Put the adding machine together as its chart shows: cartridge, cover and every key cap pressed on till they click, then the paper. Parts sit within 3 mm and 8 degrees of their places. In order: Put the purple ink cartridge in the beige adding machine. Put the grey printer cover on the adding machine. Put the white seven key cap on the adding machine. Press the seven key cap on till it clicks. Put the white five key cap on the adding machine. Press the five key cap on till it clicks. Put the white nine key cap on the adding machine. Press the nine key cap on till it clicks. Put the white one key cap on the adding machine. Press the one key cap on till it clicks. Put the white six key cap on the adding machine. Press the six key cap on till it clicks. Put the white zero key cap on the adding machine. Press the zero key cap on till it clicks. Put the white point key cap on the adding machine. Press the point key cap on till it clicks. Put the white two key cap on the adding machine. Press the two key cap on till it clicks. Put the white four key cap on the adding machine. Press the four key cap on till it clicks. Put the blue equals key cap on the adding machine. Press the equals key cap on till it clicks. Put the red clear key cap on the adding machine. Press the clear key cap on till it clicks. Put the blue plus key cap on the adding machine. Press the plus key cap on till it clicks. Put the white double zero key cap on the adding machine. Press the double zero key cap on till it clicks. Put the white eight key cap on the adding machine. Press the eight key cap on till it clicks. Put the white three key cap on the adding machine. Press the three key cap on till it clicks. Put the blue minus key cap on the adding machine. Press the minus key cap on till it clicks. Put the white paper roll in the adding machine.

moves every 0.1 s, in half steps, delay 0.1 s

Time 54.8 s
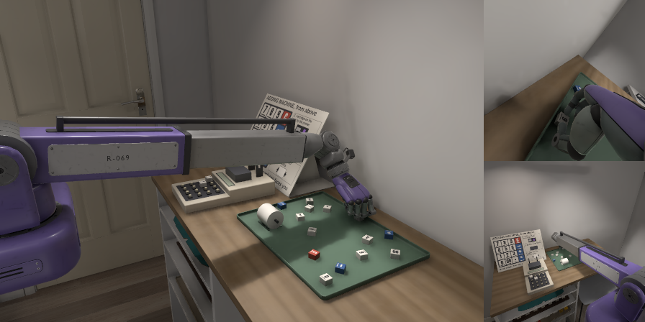C520 R579632498509599506553500415001t518532604i519561604m507534582r492530574l483531565e535578504

R482468504500488500500i501495498m500499496r500499496l501500496
R466454512500474500500t500503498i501494497m500499496r500499496l501500497
R442436522502454499500m500499496r500499496l501500497
R423424533501438497500m500499496r500499496l501500497
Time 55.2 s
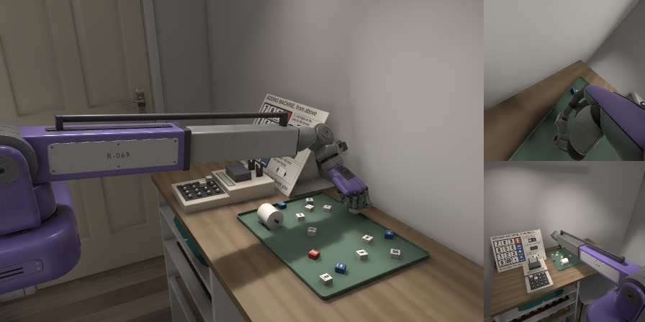C520 R573624501508599508567500426000t518532604i519561605m507532577r492529569l483531561e526571502

R411436537503430497500m500499496r500499496
R413460535504430499500m500500497r500500496l500500498
R411482537504428499500
R411492537504428499500m500501498r499500497
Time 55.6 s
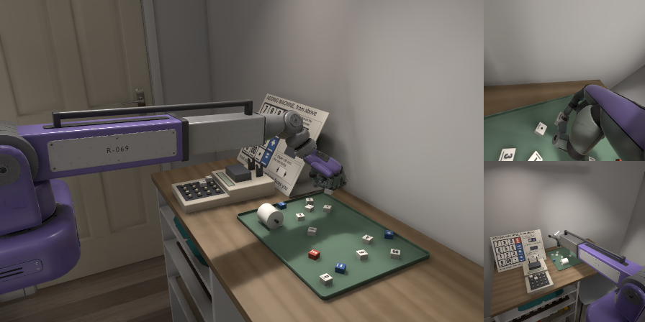C520 R555614509504599512595500468000t519532604i519561605m507532572r492529565l483531557e504563495

R412498539504426501500
R414498538504426501500
R414498538504426501500
R411500537505428502500
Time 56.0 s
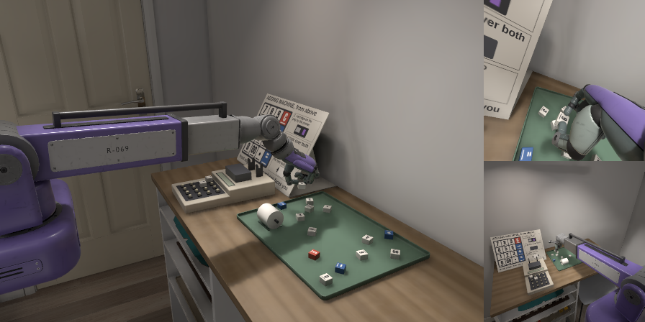C520 R536614517498599514598499520000t519532604i519561605m507532571r492528565l483531557e489563488

R411500537505428502500
R414498538505428502500
R412498539504426505500
R413500541504426505500
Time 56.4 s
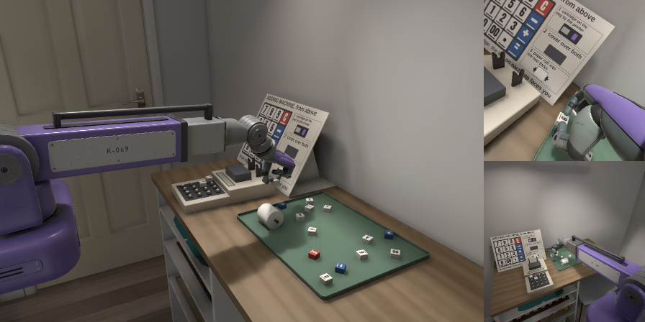C520 R517614525490599512576500566000t519532604i519561605m507532571r492528565l483531557e483563485

R413500541504426505500
R413500541504426505500
R411498542502426506500
R413498541502428506500
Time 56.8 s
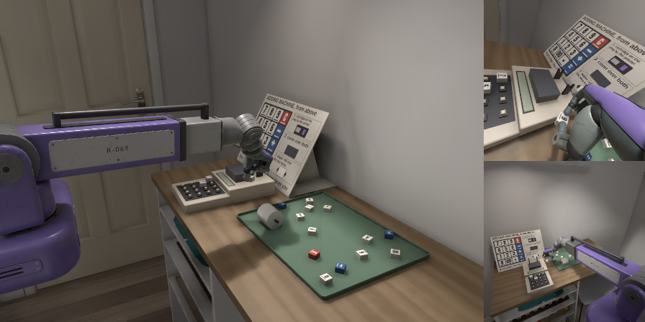C520 R499614534484599505532500595000t519532604i519561605m507532571r492528565l483531557e481563489

R413498541502428506500
R413500541500428506500
R414504538500430506500
R425508535499438504500
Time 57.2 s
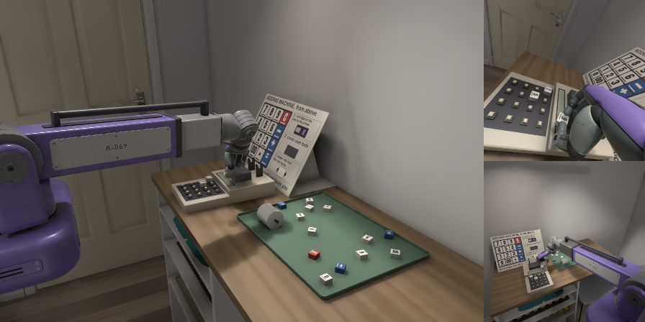C520 R481614542481598496483500598000t519532604i519561605m507532571r492528565l483531557e479563501

R448522522499458504500
R474532511499478504500
R491524503t498503497m500500499r500501498l501500500
R499508498501498502500
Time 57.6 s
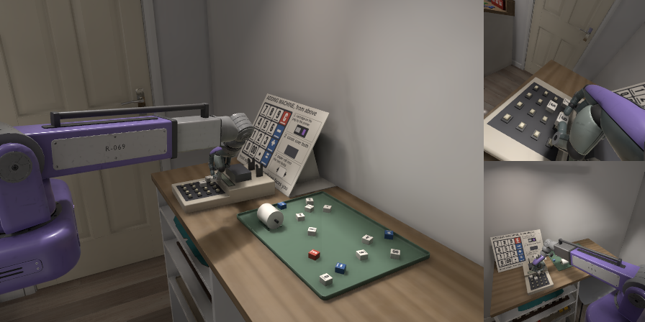C520 R474619545481598492463500593000t518532604i519561605m507532571r492528564l483531557e479568508

hold
hold
hold
R499506498500502500500
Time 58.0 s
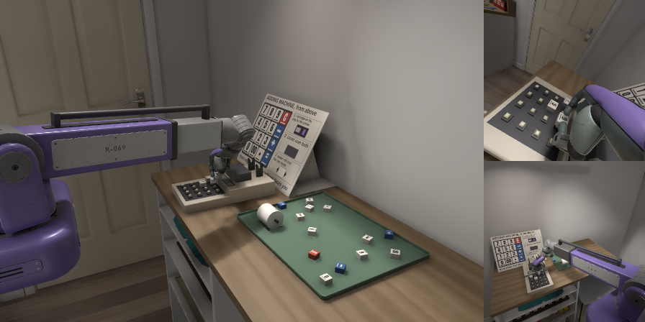C520 R474620545480598492463500593000t518533604i519562605m507532570r492529564l483531556e479568508

R499512498500506500500
R499514498
R499512498502502499500
R500508500
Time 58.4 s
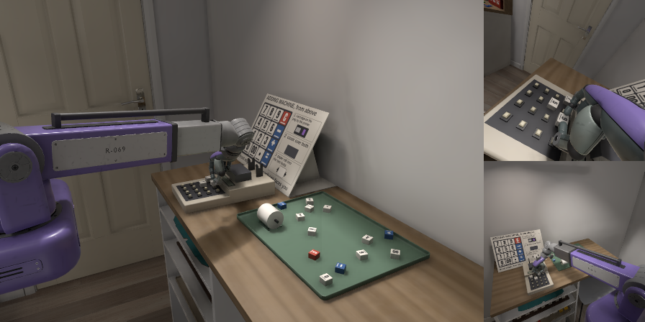C520 R474623545480598493465500594000t517533604i519562605m507532570r492529564l483531556e478571507

R501504497
R501504497
R501506497
hold
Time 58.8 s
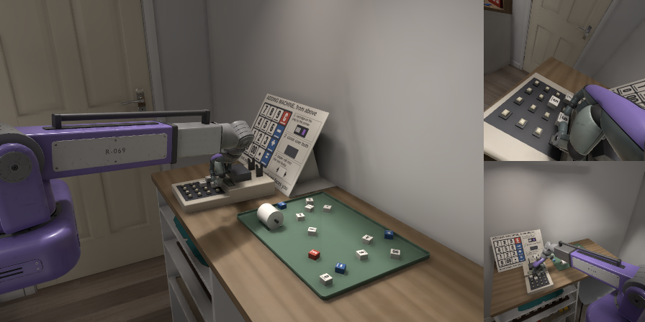C520 R474624545480598493465499594000t517533604i519562605m507532570r492529564l483531556e478572507

hold
R499498498t499501499i501495497
Rt500501500i500498499r500500499
R499496498t500499500i500501500r500500501l501500500
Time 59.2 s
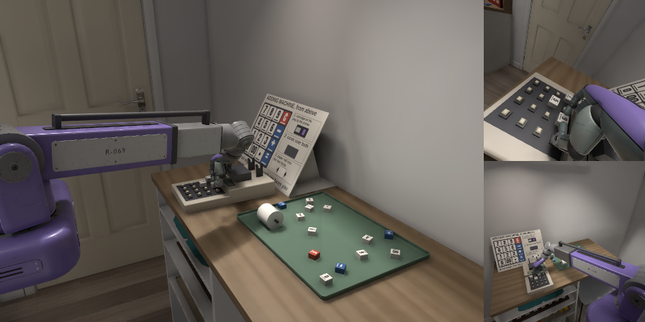C520 R474624545481598493465499594000t517532604i519562605m507532570r492529564l483531556e478572507

R499494498r499500500l500500499
R499490498t500499499i500502500r500500499l499500500
R499488498498500501500t500498500r500500499l500500501
R503488490493498498500t500497500i499504501m500500503r500500502l500500502
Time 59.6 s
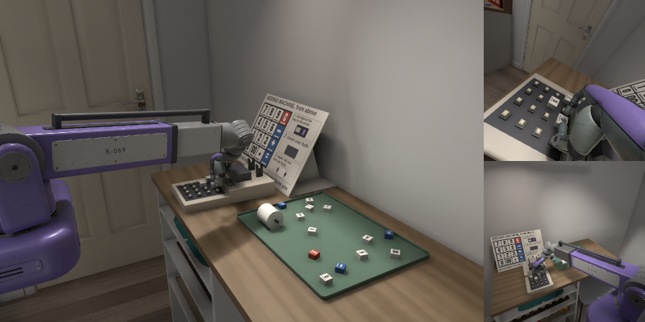C520 R474623546480598493465500594002t517531604i519563605m507532570r492529564l482531556e478571507

R507488483485496495500t500493502i499507501m500502508r500501507l500501505
R507492478480496492500t500494500i499507500m500502511r500501505l500501509
R507498478480496492500m499502511r499502509l500501507
R505516485488496496500m499502508r499501504l500501505
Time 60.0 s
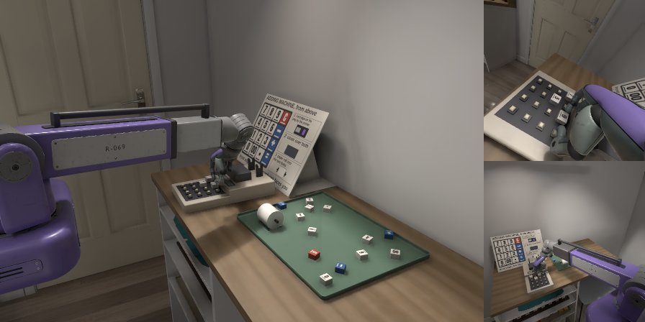C520 R475622542485597481463513592013t518524604i517571606m507534581r492530571l482531564e478567509

R502530493m500502505r499501503l500501504
R499526498r500501503
Rm500501502l500501503
Ri499503505r500500502l500501504
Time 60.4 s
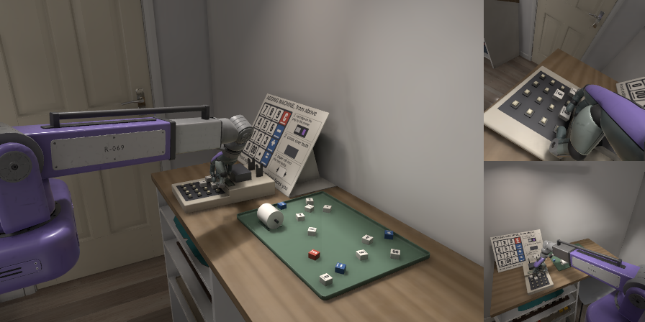C520 R475624542486597480462513592013t518524604i518568601m506536586r491531577l483532567e478569510

Ri499504506r500500502l499501505
Ri498505506l499501505
R502504493i498505507l499501505
R502486493i498506507l499501504
R511470490497498499500i498506506
R529458486502494495500l500500501
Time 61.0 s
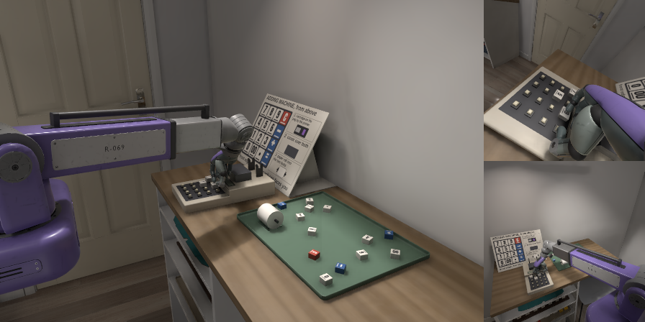C520 R476622541486597480462514592015t517524604i517572607m506536587r491532579l481533573e479566509

R557460476507490491500i500499499l501500499
R588474461511484488500i501497497l501500498
R607488454511480490500i501497497
R616494451511478494500
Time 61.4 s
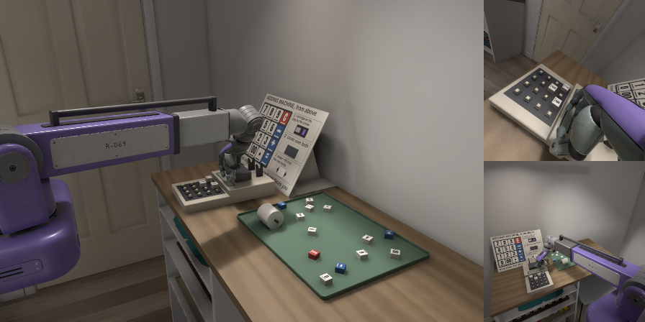C520 R490616535494599484455511589015t517524604i517572607m506536587r492531579l481532571e492561503

R617498453509480497500
R614498452511480494500
R614500452512480492500
R616506449514478491500
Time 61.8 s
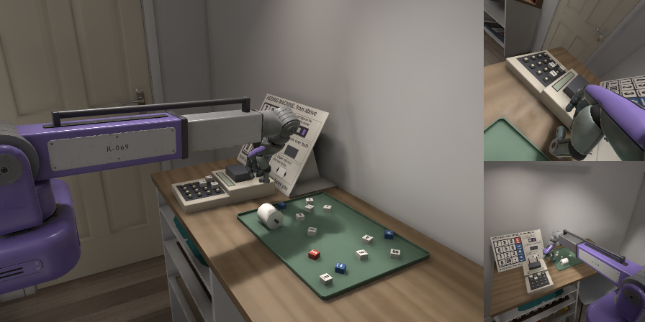C520 R515616526499600492443506582015t517524604i517572606m506536587r492531579l482532571e515562496

R616524451514478493500
R614550452514480493500
R597562458513484494500
R571558467509488495500
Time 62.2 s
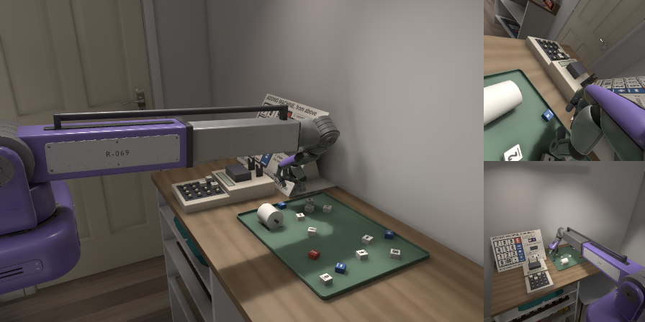C520 R541625516504600504430500572015t517524604i517572606m506536587r492531579l482532571e538571487

R543538479505492496500
R516516492501496497500
hold
hold
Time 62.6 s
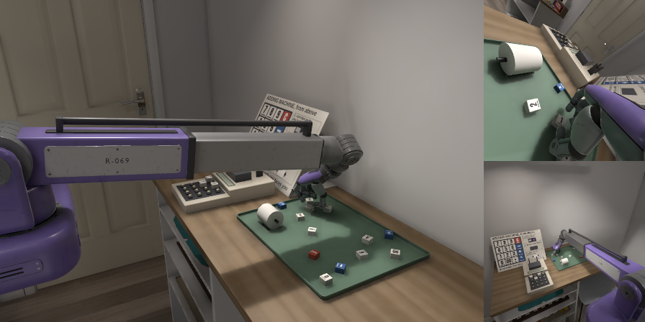C520 R547630514505600507427499569015t517524604i517572606m506536587r492531579l482532571e544576485

hold
R499510498500498500500t500501500i500498500
R501518497t500504500i501495499
R502514499500498500500t500504500i501495499
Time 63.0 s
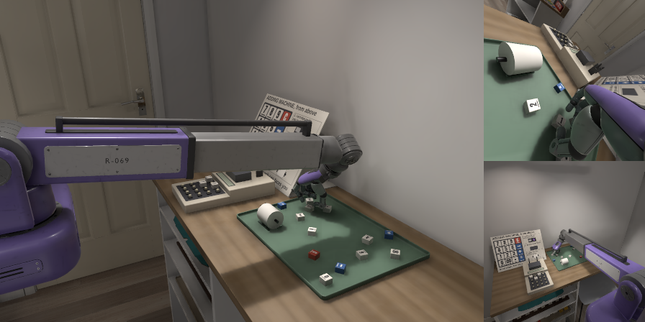C520 R547632514506600506427500568014t517524604i517571606m506536587r492531579l482532571e544578485

R499504498t500504500i500495499
Rt500503500i500495500
Ri500496500
Rt500502500i501495500
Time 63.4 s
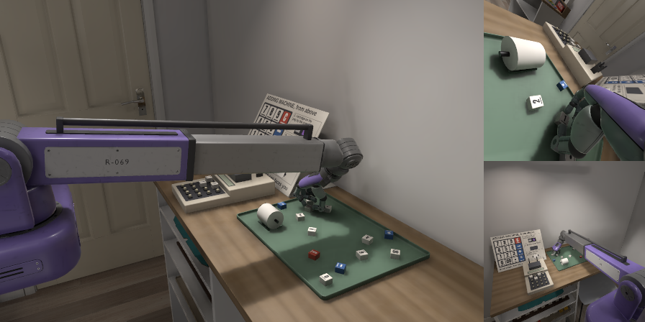C520 R547633514506600506426500568006t517529604i518564605m506536587r492531579l482532571e544578485

Rt500503500i501495499
Rt500499499i500499499
Rt500502498i500498498m500499498r500500498l501500498
Rt501503498i501497498m500498496r500499496l501499496
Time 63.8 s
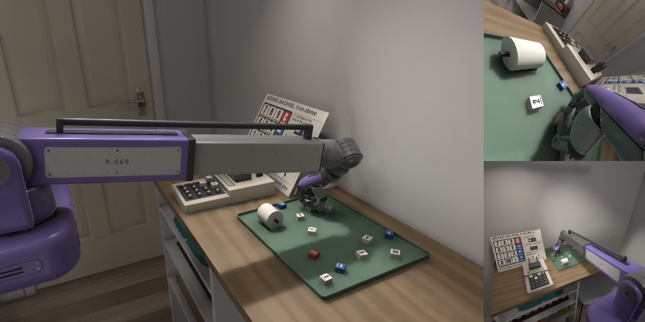C520 R547633514506600506426500568004t517529604i518562605m506536587r492531579l482532571e544578485

R497496499t501504499i501496498m500498496r500499496l502499496
R497490499m500498496r500499496l502499496
R496482499500502500500t499504499i500495499m500498496r500499496l501499496
R479468507500512500500t499504498i500494498m500499496r500499496l501499496
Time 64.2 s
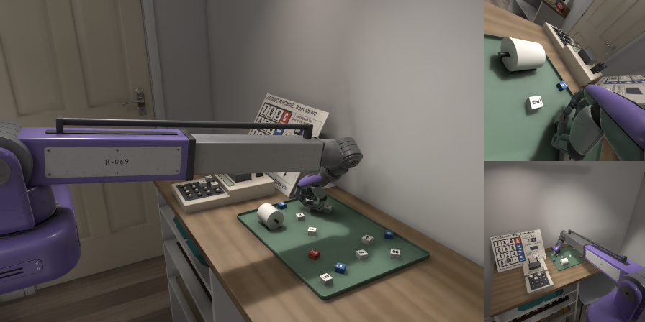C520 R547632514506600506427500568001t519532604i519561604m506534582r492530574l483531566e544577485

R455454518498526501500t499504497i501494497m500499496r500499496l501500496
R420436532497548503500m500499496r500499496l501500496
R392424544498564505500t500504497m500499496r500499496l501500497
R381438548498572505500m500499496r500499496l500500497
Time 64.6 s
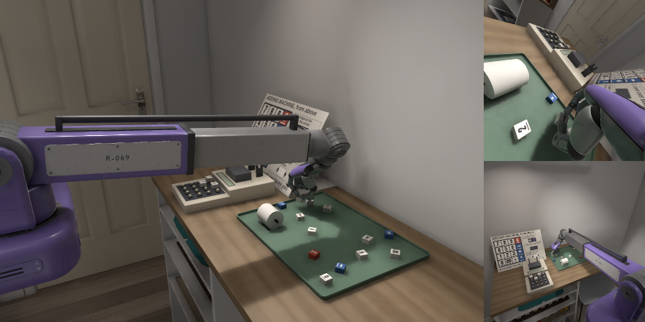C520 R535622519505600503446500584000t518532604i518562605m507532577r492529569l483531560e524566486

R378460551498576507500m500499496r500500496
R378482551501576508500
R378492551502574506500m500500497r500500497l501500499
R379498548502574506500
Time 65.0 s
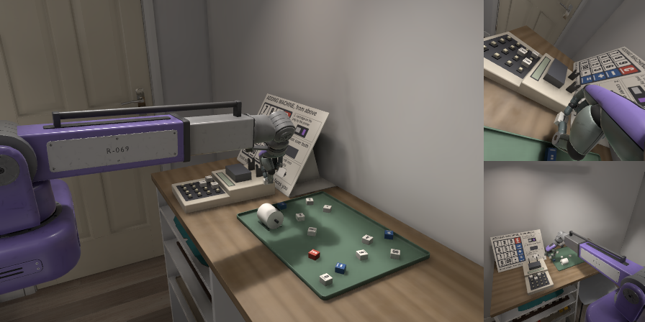C520 R510614529501600500497500600000t518532604i518562605m507531573r492529566l483531558e489562489

R377498549503576508500
R377498549503576508500m500501499r500501497
R377498549504576505500
R380500550504576505500
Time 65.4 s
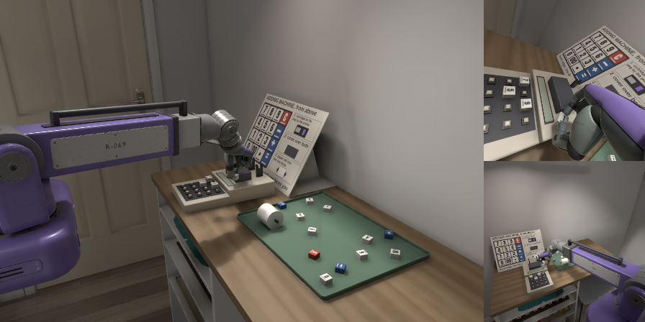C520 R485614540497600501549501587000t518533604i519562605m507532570r492529564l483531556e454561497

R382500550506574504500
R387502548506570504500
R399506537506564504500
R434520523505544502500
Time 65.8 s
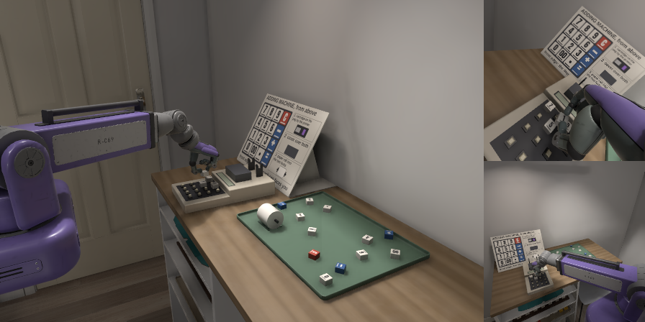C520 R460615551496600507586500552000t519533604i518562605m507533570r493529564l483531556e427562508

R466532512503524501500
R491524503
hold
hold
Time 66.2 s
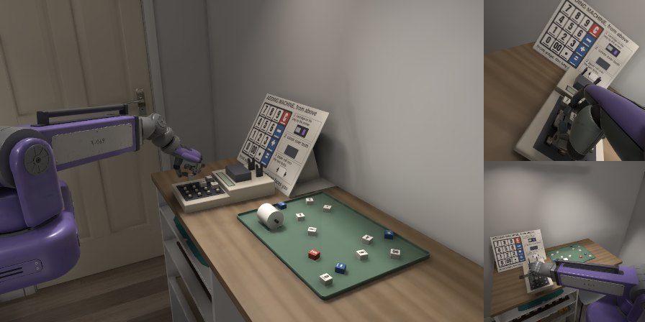C520 R453620553497600509593500537000t519533604i518562605m507533570r493529564l483531556e422566512

R499498498
hold
R499502498503500501500
R502508499508498504500
R501512497510498503500
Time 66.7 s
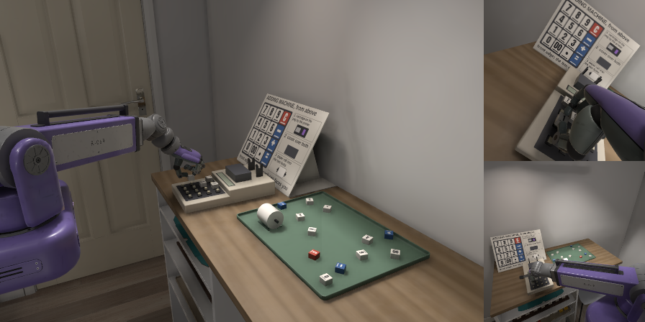C520 R453621554495599512592500538000t519533604i518562605m507533570r493529564l483531556e422567511

R501514496
R499510496
R499506498
R499506498
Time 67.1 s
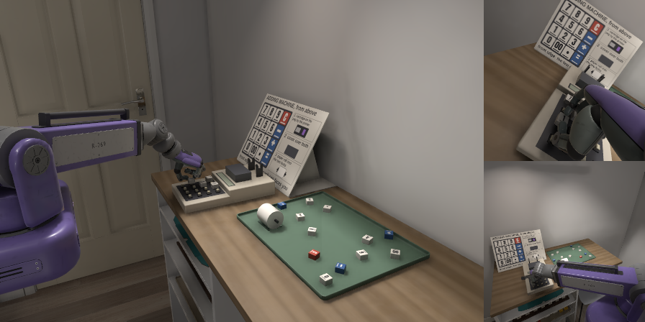C520 R453623553495599514592500538000t519533604i519562605m507533570r493529564l483531556e422569509

R499508498
hold
hold
Rt499503498i501495498r499500499
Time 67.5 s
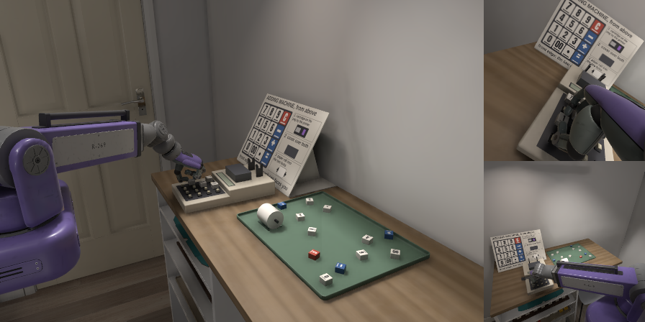C520 R453624553495599514592500538000t519533604i519562605m507533570r493529564l483531556e422570509

R499498498t499501499i500498499r500500499
R499496498t500499500i500501500r501500500l501500500
R499494498r501500500l501500500
R501492497t500498500i500501500r499500500l499500500
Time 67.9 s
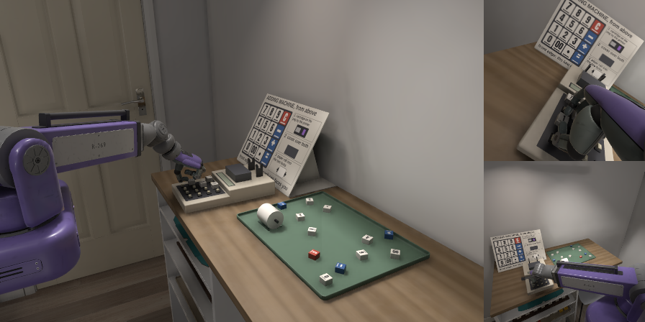C520 R453623553495599513592500538000t518532604i519562605m507533570r493529564l484531556e422570509

R499490498501500502500t500497500i499504501m500501506r499500503l499500502
R492488496499498509500t500494501i499507501m500502511r499501506l499500508
R485488493495498515500t499493500i499508501m500500508l500500507
R482490490492496520500i499505500m500500507r499499506l500501509
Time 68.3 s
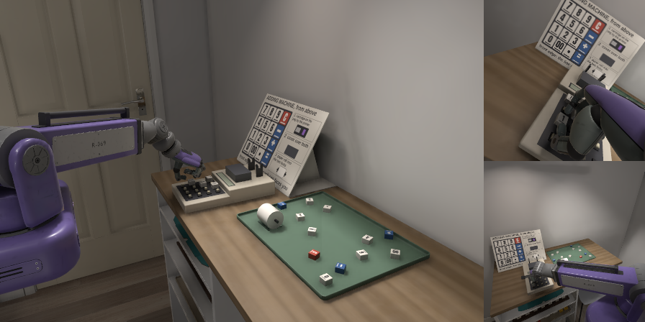C520 R451621553489599512592505539010t518526605i518569606m507534579r492530570l482530562e423567509

R482498490492496520500t499498499m500502507r499501507l500501505
R489516493r499502506l500502505
R497530497498500505500l500502504
R501526497r500501502l500501502
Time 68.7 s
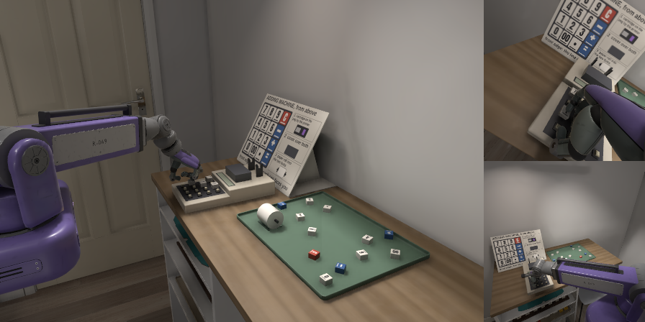C520 R449623552481598508590514540013t517524604i518569603m507535586r491531577l482532568e425567510

Rl500500502
Ri499504504m500501501
Ri499505506
Ri498506507l500500501
R495502498
